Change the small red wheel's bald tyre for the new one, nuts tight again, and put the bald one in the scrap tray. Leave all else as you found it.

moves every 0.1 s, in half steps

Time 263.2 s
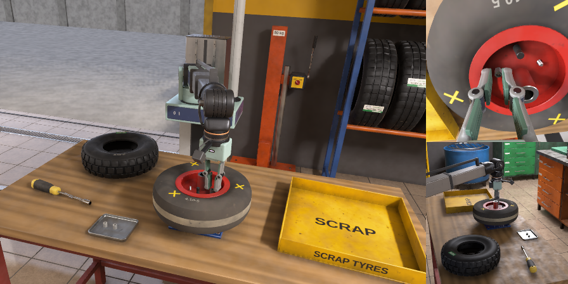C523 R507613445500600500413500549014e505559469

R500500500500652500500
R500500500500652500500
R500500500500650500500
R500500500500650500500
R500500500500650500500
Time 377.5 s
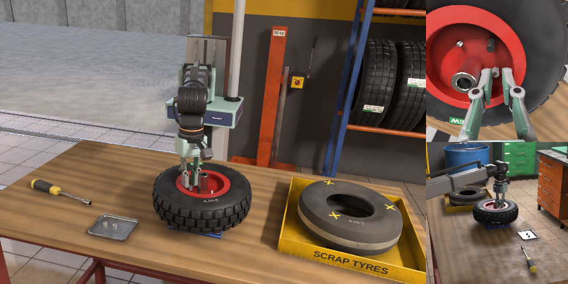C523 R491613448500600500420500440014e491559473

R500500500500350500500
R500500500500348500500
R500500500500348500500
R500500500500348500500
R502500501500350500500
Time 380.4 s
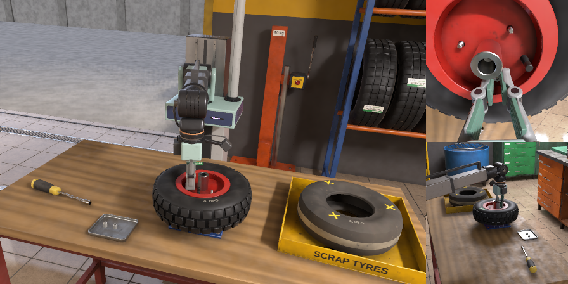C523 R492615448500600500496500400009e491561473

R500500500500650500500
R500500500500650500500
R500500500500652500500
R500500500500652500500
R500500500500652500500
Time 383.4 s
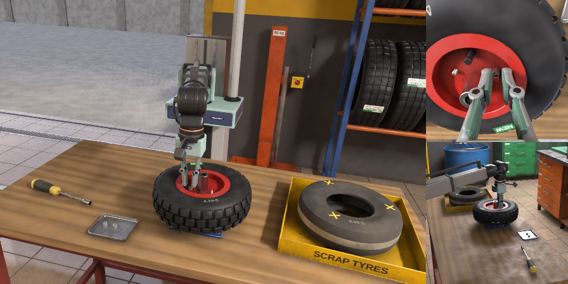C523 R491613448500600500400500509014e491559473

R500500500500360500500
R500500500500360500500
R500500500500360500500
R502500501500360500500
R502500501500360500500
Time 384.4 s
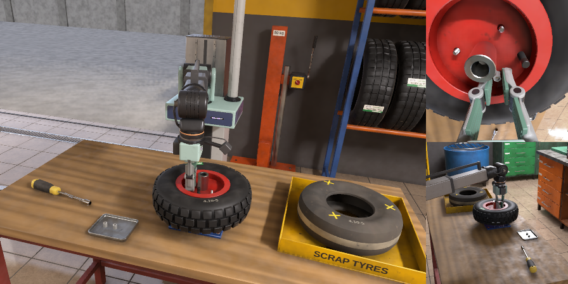C523 R492615448500600500489500401014e491561473

hold
hold
hold
R500500500500500500486
hold
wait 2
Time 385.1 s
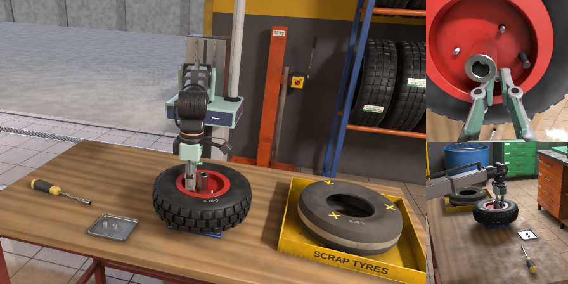C523 R492615448500600500491500400010e491561473

hold
hold
R500500500500526500500
R500500500500572500500
R500500500500616500500
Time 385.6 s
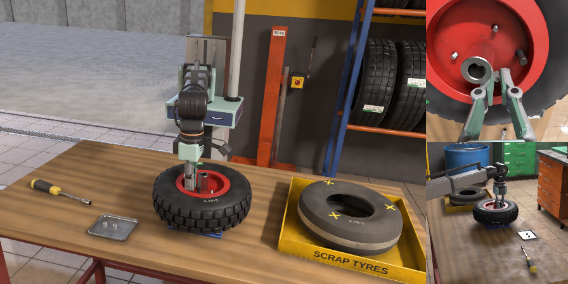C523 R492615448500600500479500402009e491561473

R500500500500642500500
R500500500500652500500
R500500500500656500500
R500500500500658500500
R500500500500658500500
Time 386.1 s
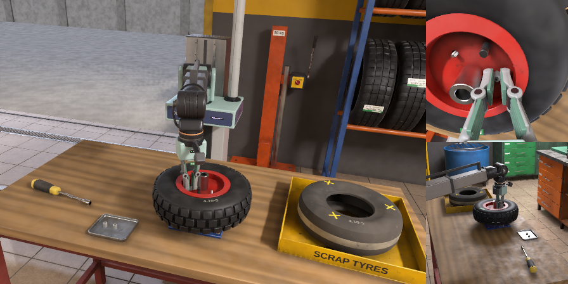C523 R492616448502600499403502477009e490561474

R500500500503660503500
R500500500505658504500
R500500500502642501500
R500500500500614500500
R500500500500588500500
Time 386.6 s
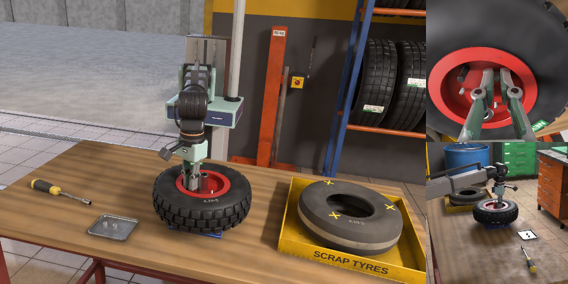C523 R492616448500600500426500568009e491561473

R500500500500572500500
R500500500500556500500
hold
hold
R500500500500506500500
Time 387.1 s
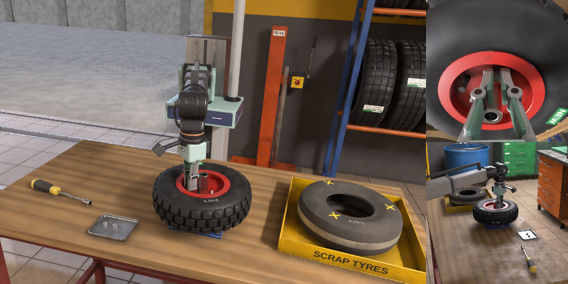C523 R492616448500600500449500586009e491561473

hold
hold
R500500500500502500510
R500500500500502500505
hold
hold
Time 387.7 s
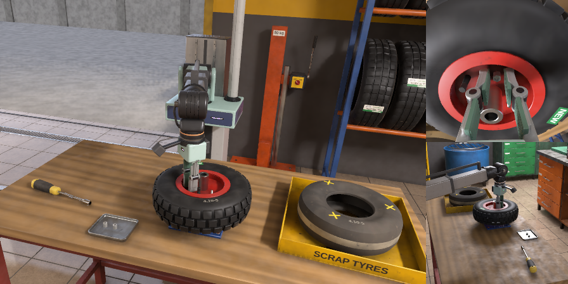C523 R492616448500600500450500586020e491561473

hold
hold
R500494500
R500466500
R500436500500496500500
R494418498500474500500
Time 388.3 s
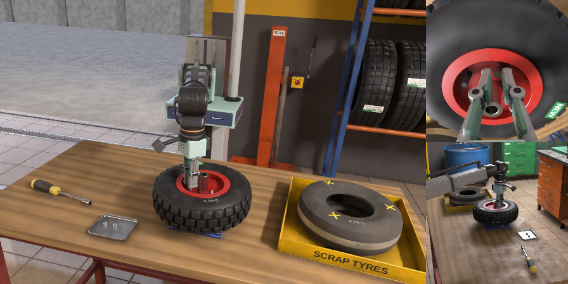C523 R492611448500600500450500586014e491558473

R487420495500450500500
R469436490500424500500
R450456485500408500504
R429476479500398500500
R407490473500394500500
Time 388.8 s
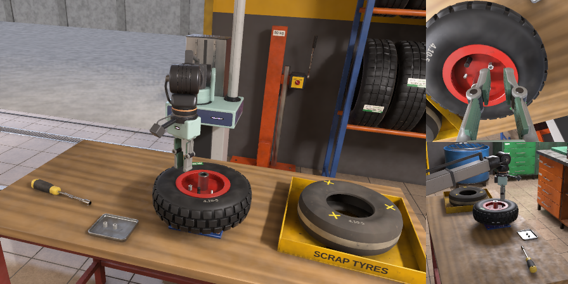C523 R485599446500600500415500553018e485547471

R381498465500394500500
R362502458500392500500
R346516454500392500500
R344536453500392500500
R359568459499392502500
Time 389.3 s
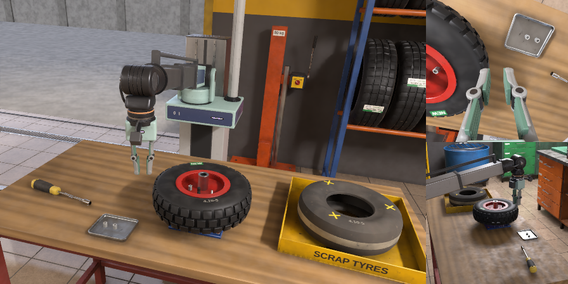C523 R461600439501600500401501488018e461548463

R386594467499392502500
R422614479499392502500
R456618487499392502500
R479610494499394502500
R492596499500398500500
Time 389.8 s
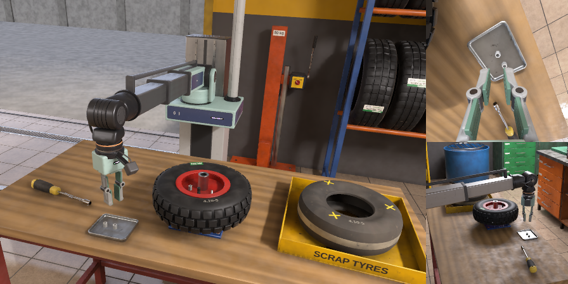C523 R442622434500600500441500419018e447567458

R498576499500418500500
R500560500500442500500
R500536500500468500500
hold
R500508500500494500500
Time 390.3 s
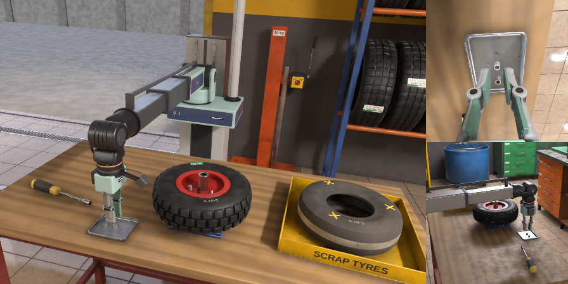C523 R442633434500600500477500403018e447577458

R500502500
hold
hold
R500512500
R503526499
R503534499
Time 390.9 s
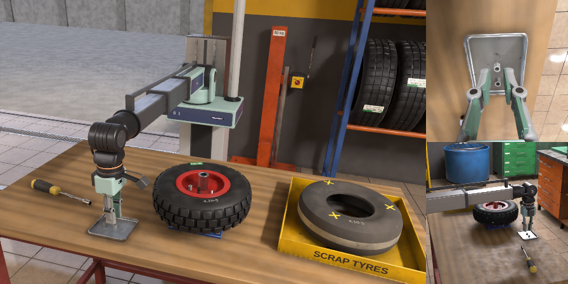C523 R442635434500600500478500402018e447579458

R501530498
R500522500
R500516500
hold
hold
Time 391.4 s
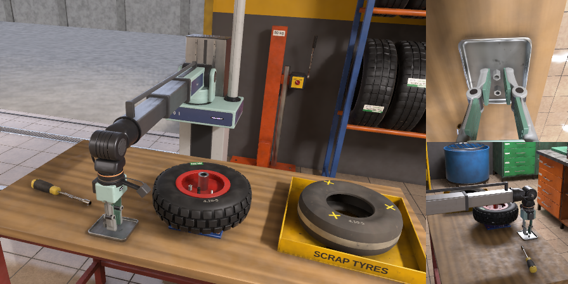C523 R442640433500600500478500402018e447583458

hold
hold
R500500500500500500482
hold
hold
hold
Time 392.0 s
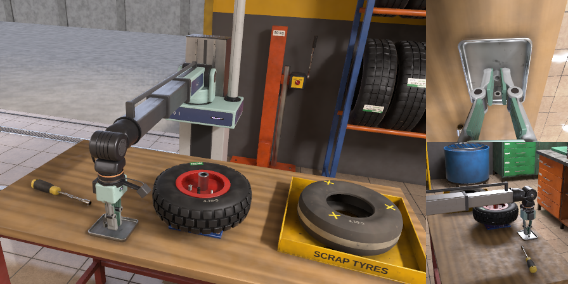C523 R442640433500600500478500402009e447583458

R500482500500498500500
R500446500500492500500
R500406500500480500500
R502372501500462500500
R513354505500448500500
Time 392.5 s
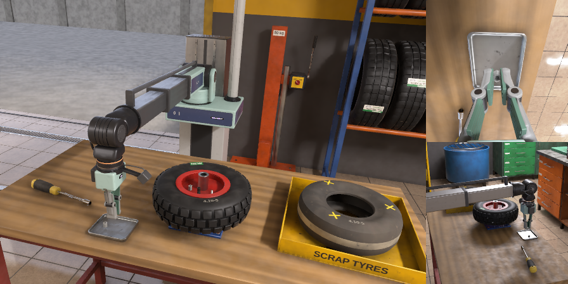C523 R442631433500600500484500401009e447572458

R531348514500440500500
R560360527500436500500
R591384541500436500500
R619418552500436500500
R637452561500436500500
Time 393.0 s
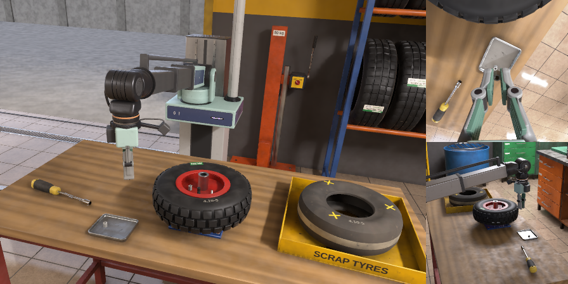C523 R455602439500600500530500405009e458549464

R647476565500436500500
R650492566501436498500
R647498565501436498500
R636500559501436498500
R619500552500436500500
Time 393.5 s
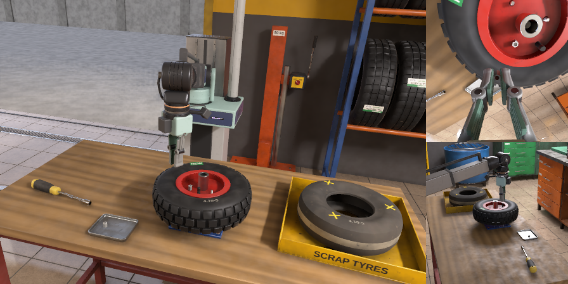C523 R482599451500600500565500424009e484547477

R599502544500436500500
R581510535500436500500
R564524529501436498500
R548540520501444498500
R527554513501456498500
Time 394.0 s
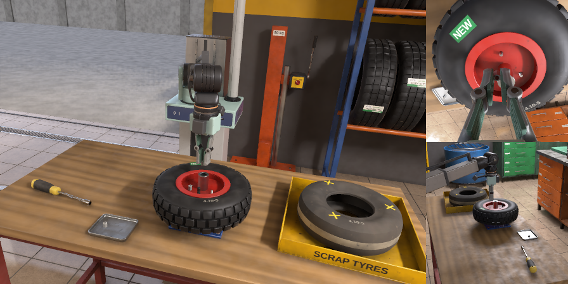C523 R501602459500600500593500464009e499549484

R513556505500470500500
R506550502
R502536501
hold
hold
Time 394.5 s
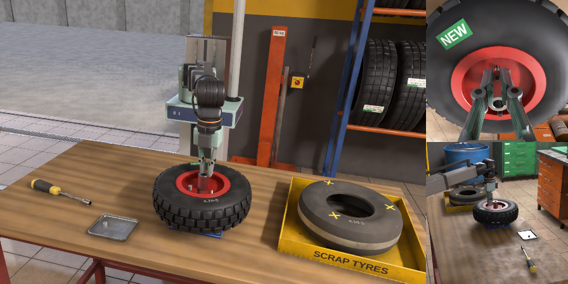C523 R502611460500600500597500476009e500557485

R500502500
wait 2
R500504500
R500510500
R500514500
R500514500
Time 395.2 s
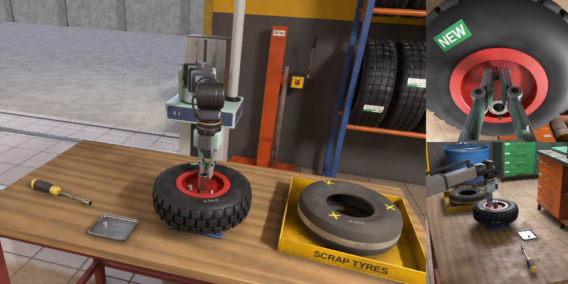C523 R502612460500600500597500476009e500559485

R500514500
R500512500
hold
hold
R500504500500550500500
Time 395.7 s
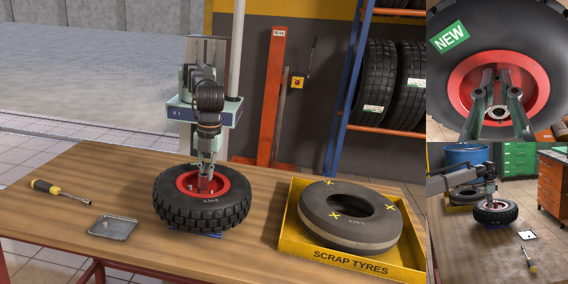C523 R502614460500600500597500476009e500560485

R500504500500598500500
R500504500500638500500
R500504500500654500500
R500504500500660500500
R500504500500660500500
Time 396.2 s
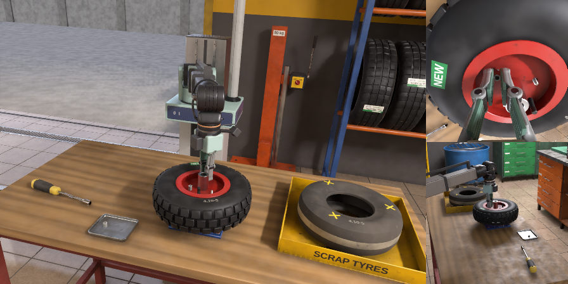C523 R503614460500600500548500412009e500560485

R500504500500660500500
R500504500501662498500
R500504500501662498500
R500504500501662498500
R497504501500664496500
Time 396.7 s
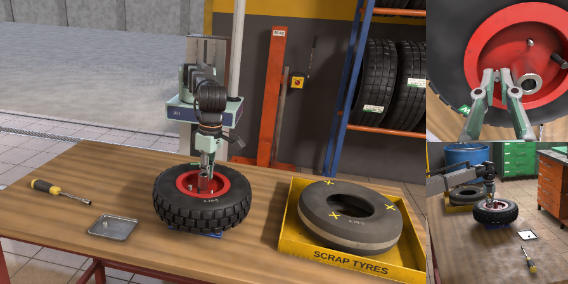C523 R503614460499600499443499418009e501560485

R499504502501662498500
R499504502501664496500
R499504502501664496500
R499504502501662498500
R499504502501660498500
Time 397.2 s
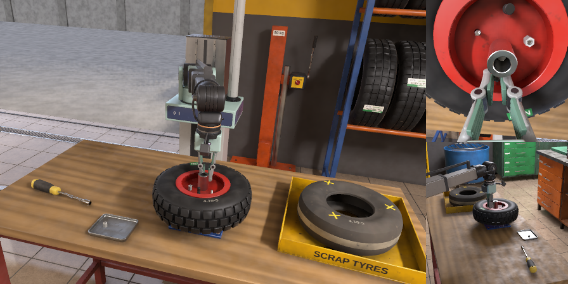C523 R502614459499600499401500515009e500560485

R501504503501660498500
R501504503501660498500
R501504503501660498500
R501504503501660498500
R502504501501662498500
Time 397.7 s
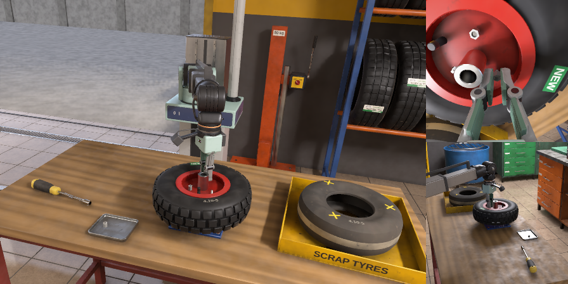C523 R503614460498600499468501595010e501560485

R500504500501664496500
R500504500501662498500
R500504500501662498500
R497504501498664495500
R497504501500654496510
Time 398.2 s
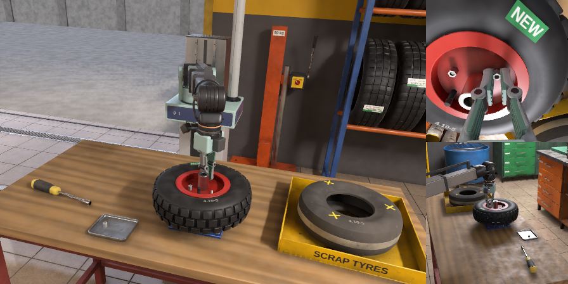C523 R503614459499600499571501571009e501560485

R499504504501612496505
R499502504504566495500
hold
R500498500503504499500
R500490500500476500500
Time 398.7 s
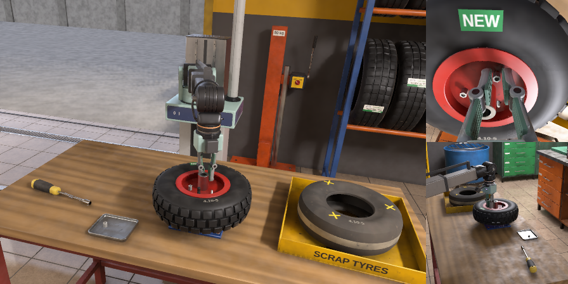C523 R503614460500600500596500529014e500561485

R500482500500444500500
R501482503500404500500
R501488503500374500500
R501496503500354500500
R500498500500346500500
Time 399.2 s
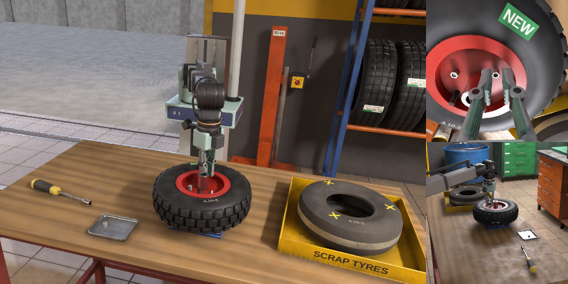C523 R503612460500600500568500573014e500559485

R500500500500344500500
R500500500500342500500
R500500500500342500500
R500500500500342500500
R500500500500342500500
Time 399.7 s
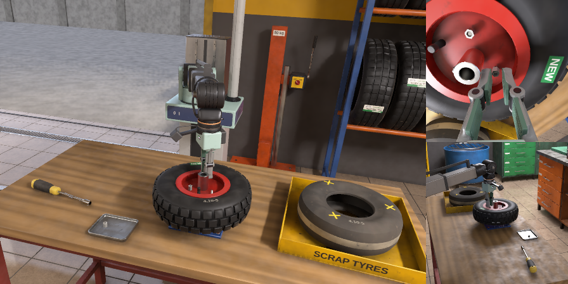C523 R503612460500600500457500590014e500558485

R500500500500342500500
R500500500500342500500
R500500500500342500500
R500500500500342500500
R500500500500342500500
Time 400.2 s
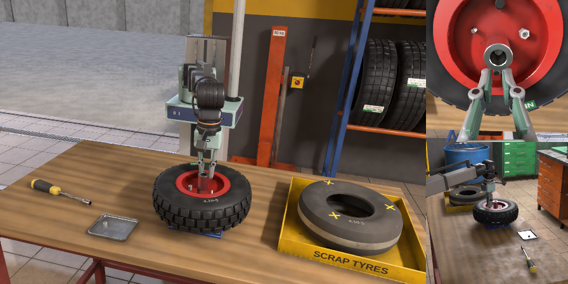C523 R503612460500600500400500503014e500558485

R500500500500342500500
R500500500500342500500
R500500500500342500500
R500500500500342500500
R500500500500342500500
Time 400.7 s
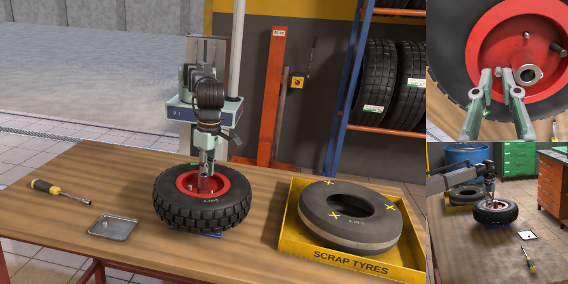C523 R503612460500600500442500418014e500558485

R500500500500342500500
R501500498500342500500
R499502497500348500500
R499508497498372499500
R500516496498404499500
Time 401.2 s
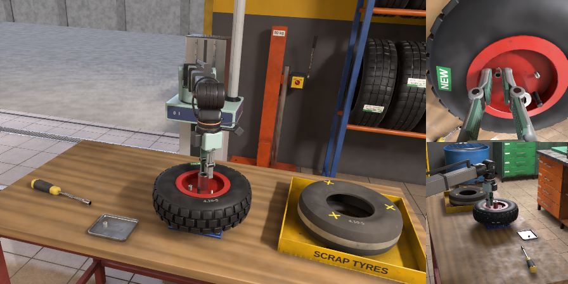C523 R503612460500600500552500415014e500559485

R501514498500442500500
R501510498500470500500
R500504500
hold
hold
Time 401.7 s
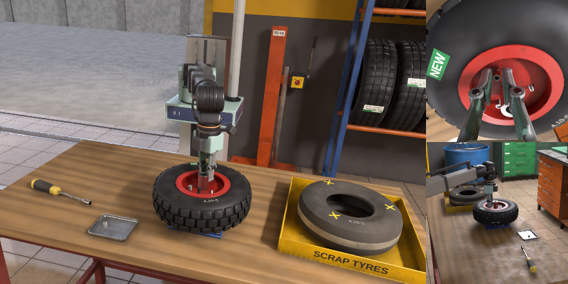C523 R503614460500600500572500431014e500560485

hold
R500500500500500500486
hold
hold
hold
hold
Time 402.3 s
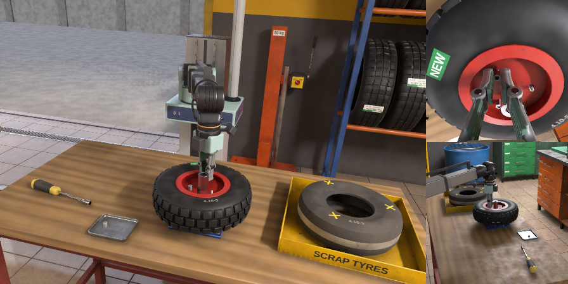C523 R503614460500600500573500431009e500560485

hold
R500500500500528500500
R500500500500574500500
R500500500500618500500
R500500500500642500500
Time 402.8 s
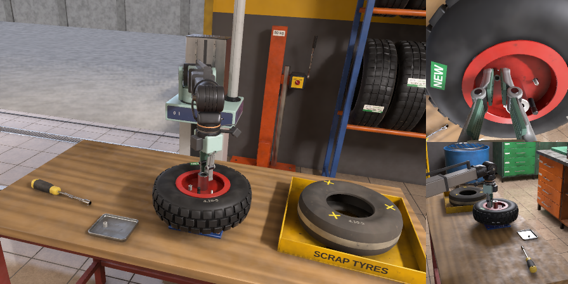C523 R503614460500600500548500412009e500560485

R500500500500652500500
R500500500501656498500
R500500500500658500500
R500500500501658498500
R497500501500662496500
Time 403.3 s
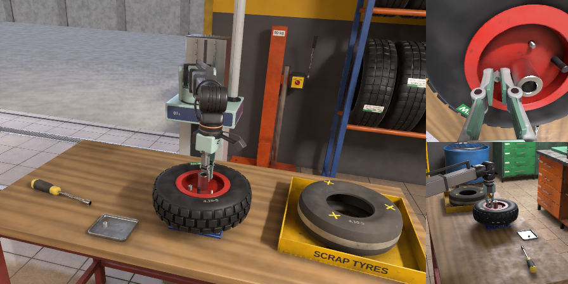C523 R503614460498600499447498415009e501560485

R497500501501660496500
R497500501503658499500
R497500501502662494500
R499500504501658498500
R499500504500658500500
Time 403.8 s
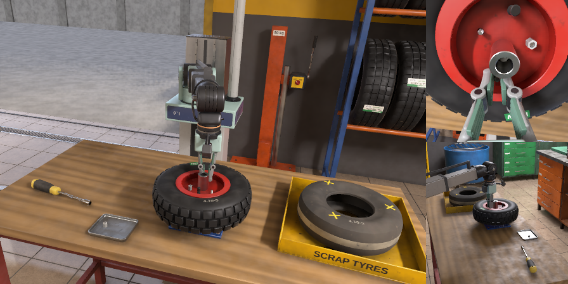C523 R502614459500600500400500509009e500560484

R501500503501656498500
R501500503501656498500
R501500503501658498500
R501500503501658498500
R502500501501658498500
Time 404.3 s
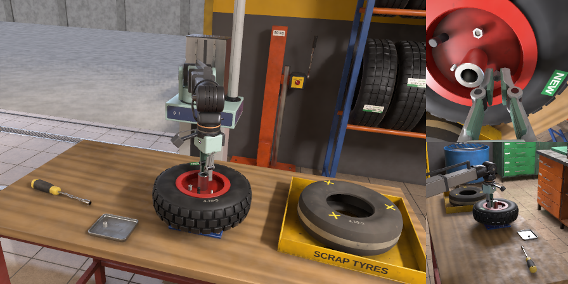C523 R502614460499600499461500592010e501561485

R500500500501658496500
R500500500501658498500
R500500500500658500500
R498500499500662496500
R497500501498662493500
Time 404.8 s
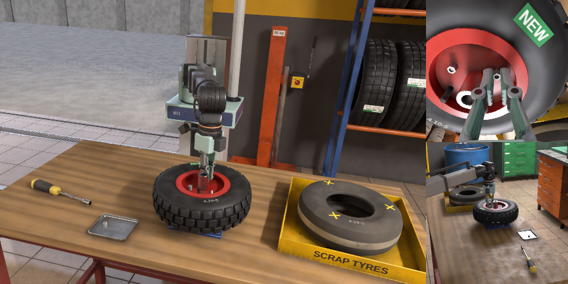C523 R503614460500600499564501577009e501561485

R497500501503632499510
R499500502503590497505
hold
R499500502
R500496500501490498500
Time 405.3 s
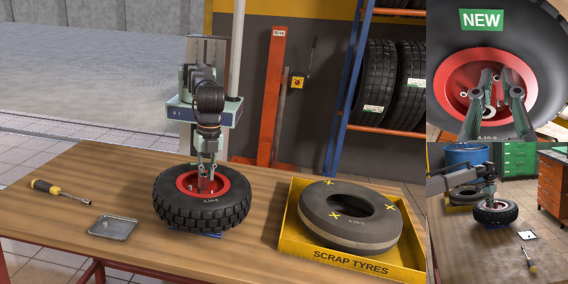C523 R502614460500600500596500528014e500561485

R500488500500460500500
R501484503500424500500
R501488503500388500500
R501494503500362500500
R501498503500348500500
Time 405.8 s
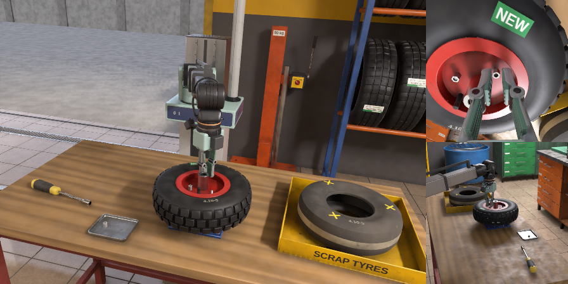C523 R503612460500600500568500573014e500559485

R500498500500344500500
R500500500500342500500
R500500500500342500500
R500500500500342500500
R500500500500342500500
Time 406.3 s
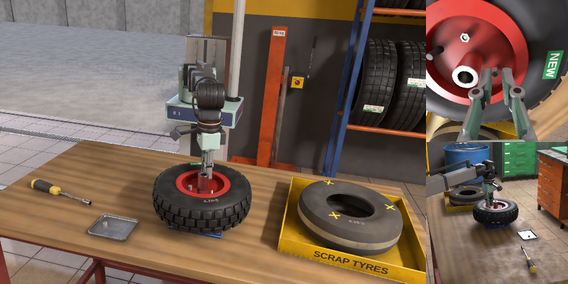C523 R503612460500600500467500594014e500559485

R500500500500342500500
R500500500500342500500
R500500500500342500500
R500500500500342500500
R500500500500342500500
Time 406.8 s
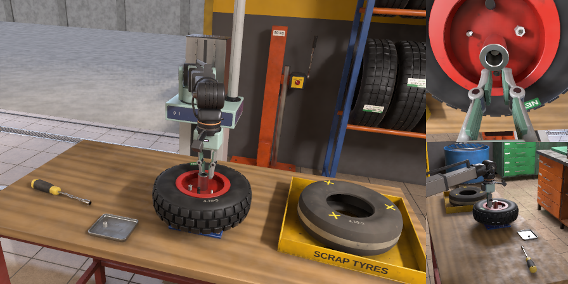C523 R503612460500600500401500514014e500559485

R500500500500342500500
R500500500500342500500
R500500500500342500500
R500500500500344500500
R500500500500344500500
